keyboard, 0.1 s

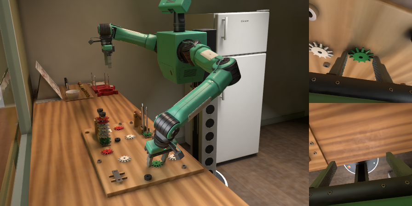R -295 270 1703, 0 100 0, -32 0 95, 110. L -13 545 981, -21 89 41, -88 2 -48, 55. Base. Camera 580, -1 30 96, 100 4 0

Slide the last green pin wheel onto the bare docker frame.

L> f1 x11
